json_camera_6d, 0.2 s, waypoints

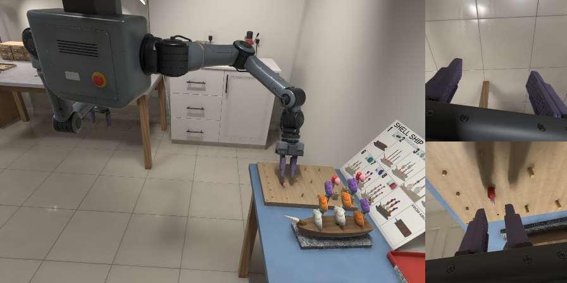R 285 123 984, -7 99 10, 100 7 1, 27. L -663 -115 1525, -6 86 51, -97 -18 18, 94. Base. Camera 1430, 6 -86 -51
{"right": {"position": [0.285, 0.123, 0.984], "rotation": [-0.002, -0.099, 0.995, 0.998, 0.068, 0.009], "gripper": 0.027}, "left": {"position": [-0.663, -0.115, 1.525], "rotation": [-0.247, 0.483, -0.840, -0.967, -0.177, 0.183], "gripper": 0.094}, "base": [0.000, 0.000, 0.000]}

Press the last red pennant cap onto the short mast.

{"right": {"position": [0.281, 0.126, 0.994], "rotation": [-0.003, -0.099, 0.995, 0.998, 0.066, 0.010], "gripper": 0.027}, "left": {"position": [-0.662, -0.115, 1.525], "rotation": [-0.248, 0.483, -0.840, -0.967, -0.176, 0.184], "gripper": 0.094}, "base": [0.000, 0.000, 0.000]}
